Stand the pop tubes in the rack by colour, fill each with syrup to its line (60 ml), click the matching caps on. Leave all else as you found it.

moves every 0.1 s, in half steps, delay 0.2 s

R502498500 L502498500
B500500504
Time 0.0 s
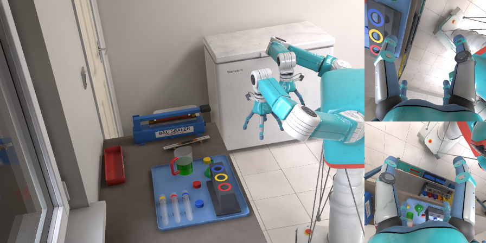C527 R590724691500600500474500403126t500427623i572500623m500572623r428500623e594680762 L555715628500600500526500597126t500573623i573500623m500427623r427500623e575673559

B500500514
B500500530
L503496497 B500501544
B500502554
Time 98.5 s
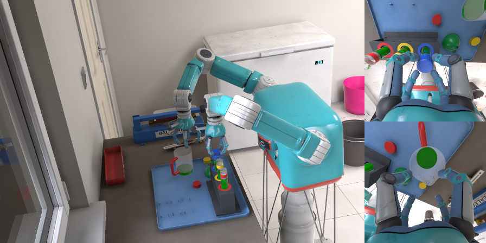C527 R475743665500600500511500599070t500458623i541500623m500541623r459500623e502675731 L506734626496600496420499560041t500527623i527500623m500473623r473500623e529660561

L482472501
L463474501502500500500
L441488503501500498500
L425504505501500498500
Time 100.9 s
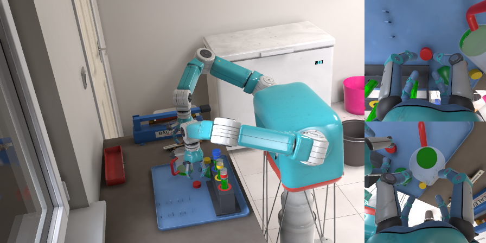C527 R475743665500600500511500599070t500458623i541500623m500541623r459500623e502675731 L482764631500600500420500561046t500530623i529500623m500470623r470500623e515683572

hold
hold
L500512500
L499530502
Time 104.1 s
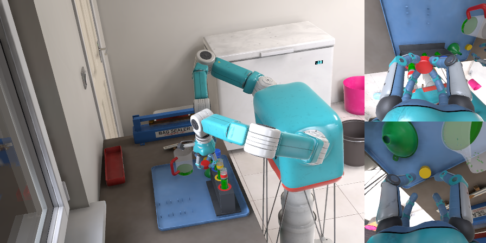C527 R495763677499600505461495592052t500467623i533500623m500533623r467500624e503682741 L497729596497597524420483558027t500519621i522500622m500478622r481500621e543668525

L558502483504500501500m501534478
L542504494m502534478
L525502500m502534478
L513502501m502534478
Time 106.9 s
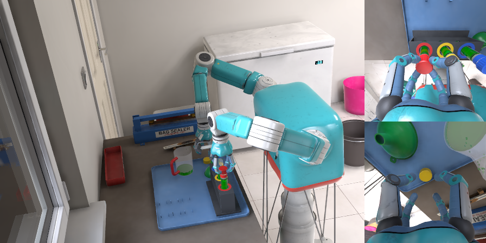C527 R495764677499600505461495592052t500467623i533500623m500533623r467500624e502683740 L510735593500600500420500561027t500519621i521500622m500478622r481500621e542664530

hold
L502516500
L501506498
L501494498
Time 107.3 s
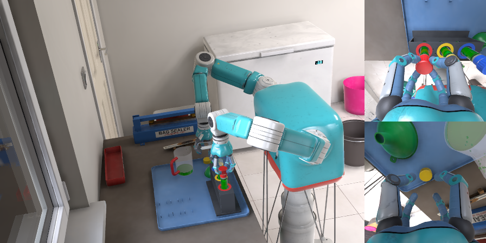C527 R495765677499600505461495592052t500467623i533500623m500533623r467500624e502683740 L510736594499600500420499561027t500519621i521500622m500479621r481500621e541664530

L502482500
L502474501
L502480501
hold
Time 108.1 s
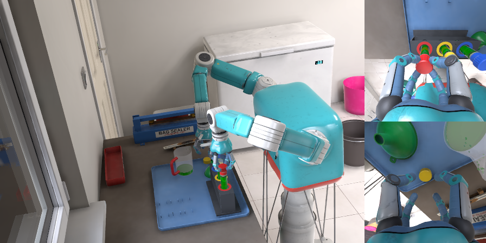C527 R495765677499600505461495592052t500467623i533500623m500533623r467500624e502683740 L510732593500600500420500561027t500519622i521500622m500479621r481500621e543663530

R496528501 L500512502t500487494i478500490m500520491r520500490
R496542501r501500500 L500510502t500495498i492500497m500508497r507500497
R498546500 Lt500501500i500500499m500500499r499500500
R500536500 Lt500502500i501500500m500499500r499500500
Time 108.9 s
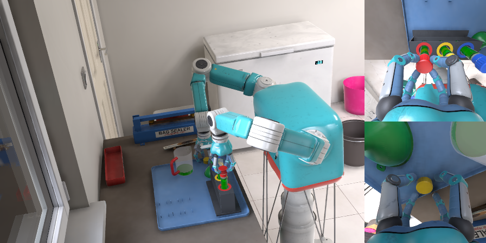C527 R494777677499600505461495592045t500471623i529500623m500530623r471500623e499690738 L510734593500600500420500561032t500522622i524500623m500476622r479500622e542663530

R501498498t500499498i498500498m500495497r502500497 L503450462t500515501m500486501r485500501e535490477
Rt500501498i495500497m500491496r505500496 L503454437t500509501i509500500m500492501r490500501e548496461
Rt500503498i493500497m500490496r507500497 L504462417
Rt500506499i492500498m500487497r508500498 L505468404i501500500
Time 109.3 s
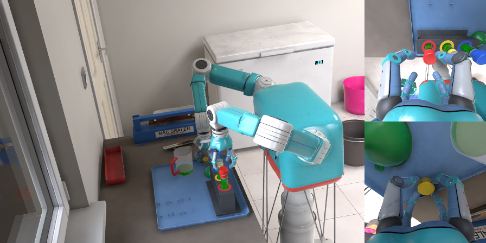C527 R494777677499600506461495592039t500476622i525500622m500528623r477500622e499690738 L510725588500600500421500561058t500536622i535500623m500464622r466500623e547662527

Rt500505498i492500497m500487496r509500497 L504470400
R503494497t500505499i491500497m500486496r509500497 L505470404
R503490497 L505474412
R501484498t500503499r509500497 L504480433
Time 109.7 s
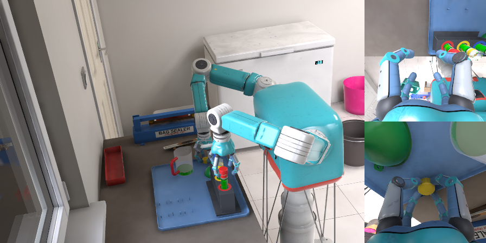C527 R494777677499600506461494592033t500480621i522500621m500526623r479500621e499690738 L511718567500600501421499561060t500537623i537500623m500463623r464500623e560666515

R501482498i490500497 L501486456
Rr509500496 L501492479
Rt500501500i495500498m500495498r505500498
hold
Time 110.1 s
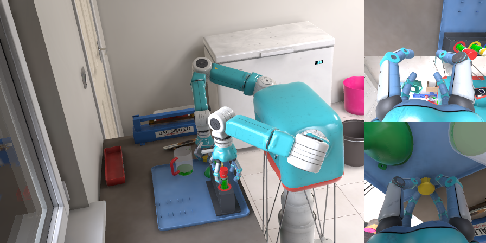C527 R494774677499600505461495592030t500480621i522500622m500523622r479500622e499689739 L511715554500600501421499561060t500537623i537500623m500463623r464500623e568670509

hold
R502488500t500504498i491499497m500492497r508499497
R501476498t500510495i483499492m500484493r517499492
R500460485500496498500t500513493i478499488m500479489r522499488
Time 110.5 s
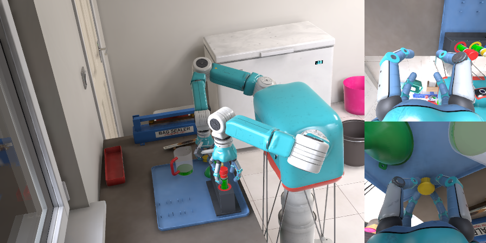C527 R494774677499600505461495592031t500479622i523500622m500524622r479500622e499689739 L511715554500600500421500561060t500537623i537500623m500463623r464500623e568670509

R499446471499492496500t500513493i477499488m500478489r523499487
R497434453500488494500t500513493i477499488m500477489r523499487
R495424439500486492500i478499488r523499487e496466451
R495422431498484490500i478499488r523499487 Le503494503
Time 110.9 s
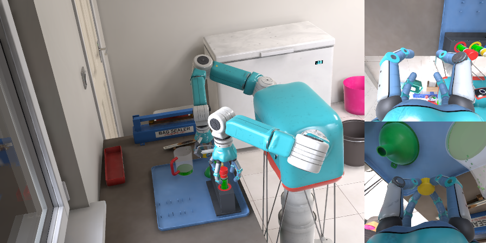C527 R493765672501600505457496590029t500481621i521500621m500523622r480500621e500685737 L511715554500600500421500561060t500537623i537500623m500463623r464500623e568670509

R496424427498482490500i478499488r523499487 L502496500
R495430421500482492500i478498489r523498487
R493438415500482492500i478498488r523498486
R494444411498482490500i478498488r523498486
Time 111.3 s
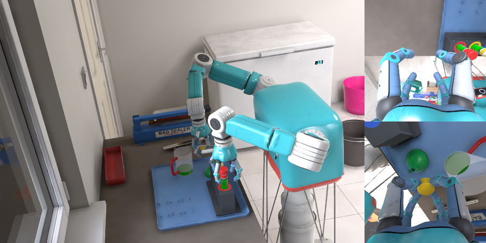C527 R492748657508600505446500584028t500481621i521500621m500522622r480500621e499679726 L511715554500600500421499561060t500537623i537500623m500463623r464500623e568669509

R494450409498482490500i478498488r523498487
R493450405498482490500i478498488r523498487
R493452405499482490500i478498488r523498487
R500456409500482492500i478498488m500478489r523498487
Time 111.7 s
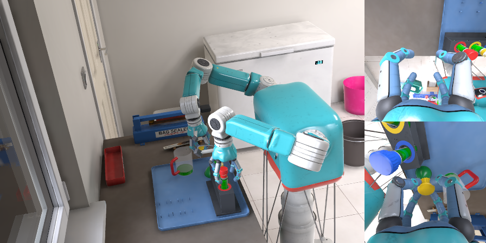C527 R490737637515599505435506576028t500481621i521500621m500522622r480500621e497678707 L511715554500600500421500561060t500537623i537500623m500463623r464500623e568669509

R510462415498484492500t500514493i476498487m500476488r525498486e527502404
R527474427498486492500t500513494i477497488m500478489r523498487e529500420
R545488439499486494500i478497488r523497487
R555498457499490496500i478497488r523497487
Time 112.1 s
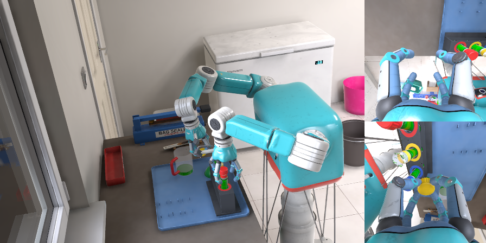C527 R493728615522597507425512566028t500481621i521500621m500522622r480500621e503679680 L511715554500600500421500561060t500537623i537500623m500463623r464500623e568669509

R555502472499494496500t500513493i478497488r523497487
R542502485498496499500i477497488r523497487
R528504495i477497488r523497487
R513500501i477497488r523497487
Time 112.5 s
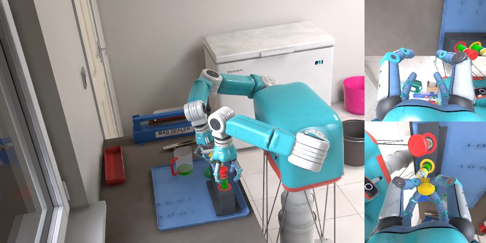C527 R503728608524597508422514561028t500481621i521500621m500522622r480500621e505680675 L511715554500600500421500561060t500537623i537500623m500463623r464500623e568669509

R504498501500500498500i477497488r523497487
Ri477496488r523497487
Ri477496488r523496487
Ri477496488r523496487
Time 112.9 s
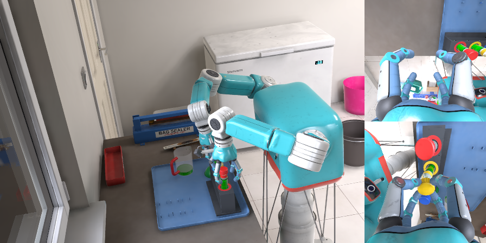C527 R505729608524597508422515561028t500481621i521500621m500523622r480500621e505679675 L511715554500600500421500561060t500537623i537500623m500463623r464500623e568669509

Ri477496488r523496487
Ri477496488r523496487
Ri477496488r523496487
Ri477496487r523496486
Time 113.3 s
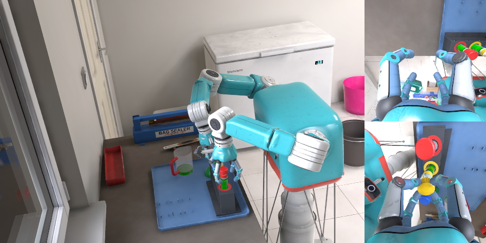C527 R505729608525597508422515560028t500481621i521500621m500523622r480500621e505680675 L511715554500600500421500561060t500537623i537500623m500463623r464500623e568669509

Ri477496487r523496486
Ri477496487r523496486
R502506500i477496488r523496487
R504512501i477496488r523496487
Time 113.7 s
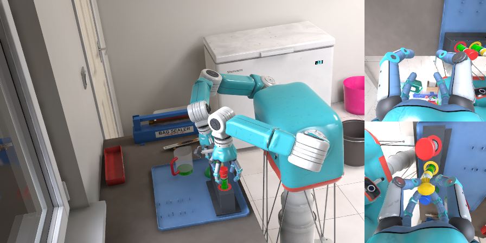C527 R505729608525597508422515560028t500481621i521500621m500523622r480500621e505680675 L511715554500600500421500561060t500537623i537500623m500463623r464500623e568669509

R506510500i477496488m500479490r523496487
R506502500500500502500i477496488r523496487
R511500501500500508500i477496488r523496487
R513500503498500515500i477496488r523496487
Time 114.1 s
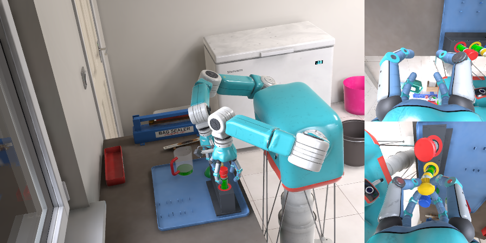C527 R505731608524597508422515561028t500481621i521500621m500523622r480500621e505680675 L511715554500600500421500561060t500537623i537500623m500463623r464500623e568669509

R511500503495500522500i477495488r524496487
R507500502496500526500t500514493i477495488r524495487
R506506500497500528500i477495488r524495487
R506512500496500526500i477495488r524495486
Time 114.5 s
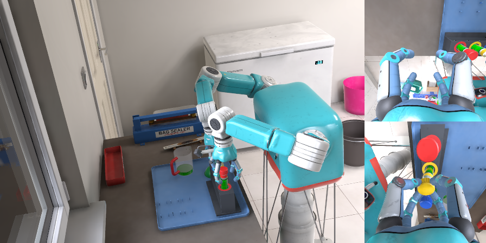C527 R507732608512599506420506560028t500481621i521500621m500523622r480500621e505677677 L511715554500600500421500561060t500537623i537500623m500463623r464500623e568669509

R502514500498500515500i477495488r524495486e508486500
R500518500i477495488r524495486
R502518500i477495488r524495486
R502520501t500516491i474495485m500476488r526495484
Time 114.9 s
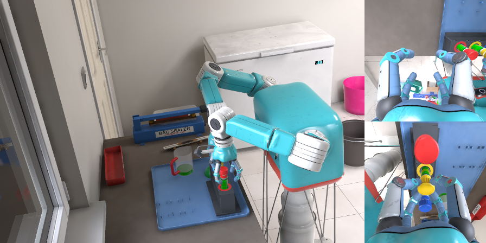C527 R507735608497600504420495560028t500481621i521500621m500523622r480500621e507673678 L511715554500600500421500561060t500537623i537500623m500463623r464500623e568669509

R500522502t500519489i471495482m500473485r529496481
R500522502502500500500t500520488i469500480m500467478r531500480
R500522502
R500520502
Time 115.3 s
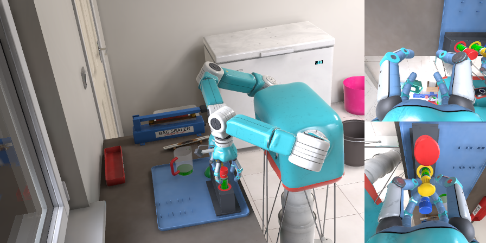C527 R507736608496600503420495560027t500482620i521500621m500523621r481500620e507673678 L511715554500600500421499561060t500537623i537500623m500463623r464500623e568669509

R500510502
R500498502
R500488502
R502478500
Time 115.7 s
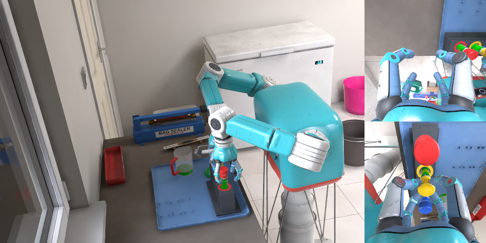C527 R507735608496600504420495560027t500482620i521500621m500522621r481500620e507673678 L511715554500600500421500561060t500537623i537500623m500463623r464500623e568669509

R502480500t500514492i476500486m500474485r525500486
Rt500512494i478500489m500477488r522500489
Rr522500488
hold
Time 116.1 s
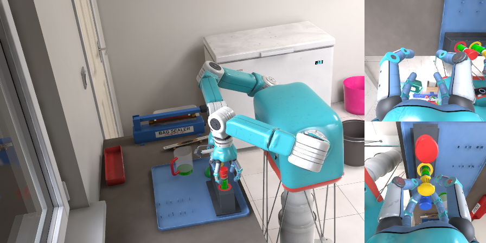C527 R507733608497600504420495560028t500481620i521500621m500522621r480500621e508672678 L511715554500600500421500561060t500537623i537500623m500463623r464500623e568669509

hold
hold
hold
R502506500
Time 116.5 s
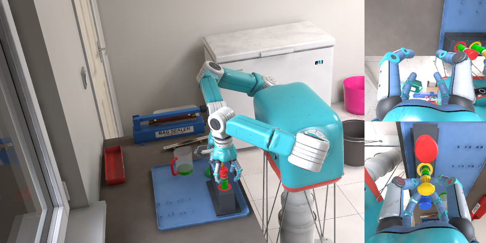C527 R507733608497600504420495560028t500481621i521500621m500522621r480500621e507672678 L511715554500600500421500561060t500537623i537500623m500463623r464500623e568669509

R504512499t500510495i483500492m500482492r517500492
R502508501t500504499i494500498m500494498r506500498
R502502501t500499500i501500500m500501500r499500500
Rt500498500i502500500m500502500r498500500
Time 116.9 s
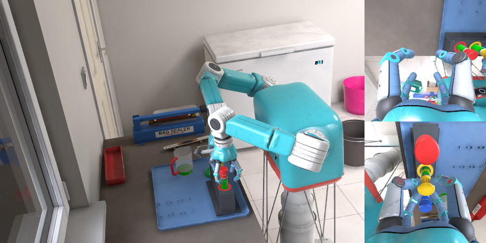C527 R507735608497600504420495560029t500480621i521500621m500522622r480500621e507673678 L511715554500600500421500561060t500537623i537500623m500463623r464500623e568669509

R502498500
hold
hold
hold
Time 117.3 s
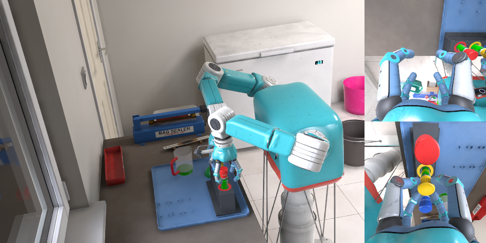C527 R507735608497600504420495560033t500478621i524500622m500525622r478500621e507673678 L511715554500600500421500561060t500537623i537500623m500463623r464500623e568669509

R502496500t500496500i503500500m500503500r496500500
R502486500t500488501i511500501m500510500r488500501
R500474502t500487502m500510501r488500502
R499460511i509500502m500508501r490500502
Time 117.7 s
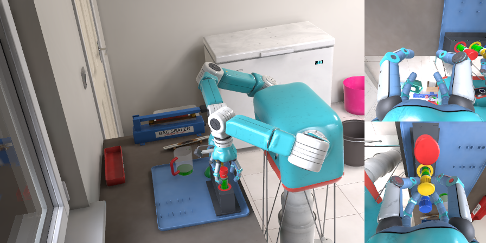C527 R507735608497600504420495560037t500476621i525500622m500526622r476500621e507673678 L511715554500600500421500561060t500537623i537500623m500463623r464500623e568669509

R494452524t500495501i505500501m500505501
R488454544r497500500
R483458562i502500500e493472562
R479464573t500499500
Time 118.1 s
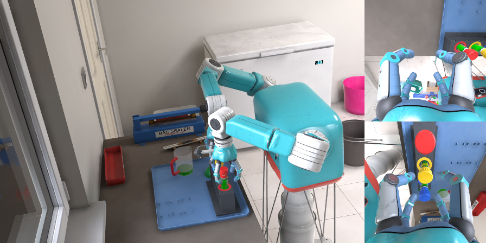C527 R506726612497600504420495560058t500464623i535500623m500536623r465500623e508670681 L511715554500600500421500561060t500537623i537500623m500463623r464500623e568669509

R478466576
R480470575
R480472569
R485478553
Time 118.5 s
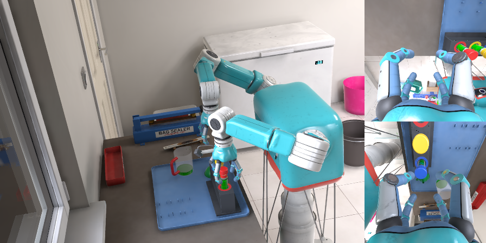C527 R501719628497600504420495560060t500463623i537500623m500536623r464500623e506665696 L511715554500600500421500561060t500537623i537500623m500463623r464500623e568669509

R492484533
R498492515
hold
hold
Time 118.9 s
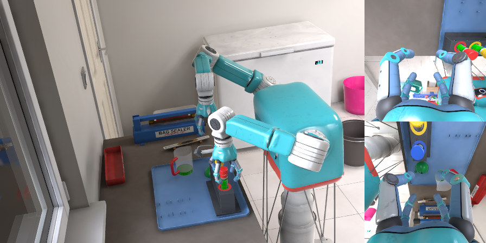C527 R498715638497600504420495560060t500463623i537500623m500536623r464500623e505664707 L511715554500600500421500561060t500537623i537500623m500463623r464500623e568669509

hold
hold
hold
hold
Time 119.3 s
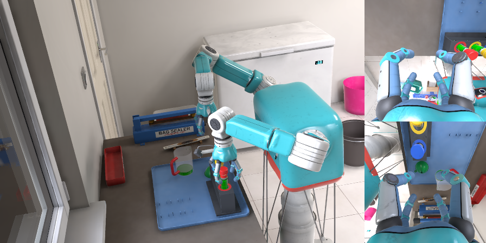C527 R498715638497600504420495560060t500463623i537500623m500536623r464500623e505664708 L511715554500600500421500561060t500537623i537500623m500463623r464500623e568669509

hold
hold
hold
hold
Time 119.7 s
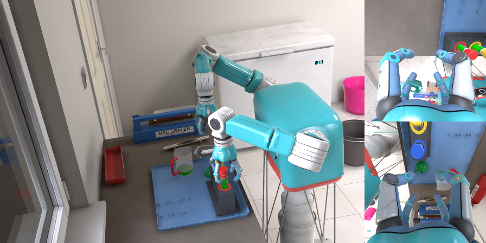C527 R498715638497600504420495560060t500463623i537500623m500536623r464500623e505664708 L511715554500600500421500561060t500537623i537500623m500463623r464500623e568669509

hold
hold
hold
hold
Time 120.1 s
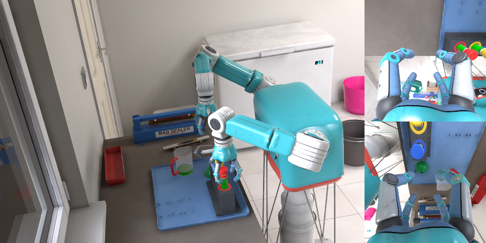C527 R498715638497600504420495560060t500463623i537500623m500536623r464500623e505664708 L511715554500600500421500561060t500537623i537500623m500463623r464500623e568669509

hold
hold
hold
hold
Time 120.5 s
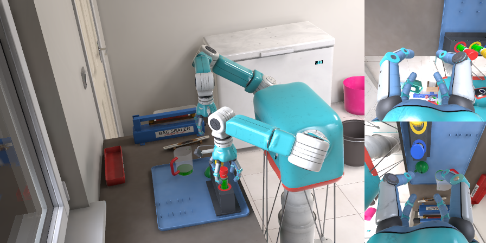C527 R498715638497600504420495560060t500463623i537500623m500536623r464500623e505664708 L511715554500600500421500561060t500537623i537500623m500463623r464500623e568669509

done
